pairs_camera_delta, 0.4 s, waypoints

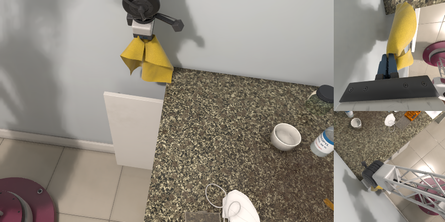R -65 -243 771, -2 25 97, -14 96 -25, 2. Camera 1459, 7 -61 -79

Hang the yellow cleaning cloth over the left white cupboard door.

position x=-36 y=-13 z=+19 rotation rx=+1.9 ry=+0.2 rz=+0.0 grip=+2
